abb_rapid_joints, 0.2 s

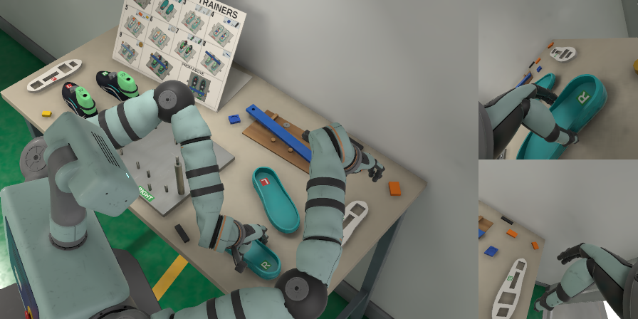R joints 112 47 -69 73 101 -100 87, 671 -117 221, 0 0 -100, 100 -10 0, 78, tips 13 -6 104, 18 84 105, 3 85 105. L joints 129 20 -106 108 101 -90 160, 448 -57 21, 0 0 -100, -97 -26 0, 61, tips 13 -4 105, 18 -77 106, 4 -78 105. Torso joints 166. Base. Camera 80 -642 1195, 32 55 -77, 87 -49 1
T_ROB_R: MoveAbsJ [111.5,47.1,-68.6,73.0,101.5,-100.3,87.0], vmax, fine, tool0;
T_ROB_R: g_MoveTo 78.0;
T_ROB_R: Set_thumb [12.9,-6.0,104.2];
T_ROB_R: Set_index [17.7,84.4,105.2];
T_ROB_R: Set_middle [3.4,84.9,105.2];
T_ROB_L: MoveAbsJ [129.1,20.4,-105.8,108.1,101.2,-89.7,159.5], vmax, fine, tool0;
T_ROB_L: g_MoveTo 61.0;
T_ROB_L: Set_thumb [12.9,-3.7,104.9];
T_ROB_L: Set_index [17.7,-76.6,105.8];
T_ROB_L: Set_middle [3.6,-77.9,105.3];
Set_torso [166.0];
Set_base [0.0,0.0,0.0];

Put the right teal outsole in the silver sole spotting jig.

T_ROB_R: g_MoveTo 78.2;
T_ROB_R: Set_thumb [12.8,-6.0,104.1];
T_ROB_R: Set_index [17.7,84.5,105.2];
T_ROB_R: Set_middle [3.4,84.7,105.3];
T_ROB_L: MoveAbsJ [129.7,20.9,-105.5,108.2,102.0,-89.8,159.1], vmax, fine, tool0;
T_ROB_L: g_MoveTo 43.8;
T_ROB_L: Set_thumb [13.0,-16.2,104.7];
T_ROB_L: Set_index [17.6,-69.8,106.3];
T_ROB_L: Set_middle [3.6,-73.8,105.2];
Set_base [0.0,-0.1,0.0];
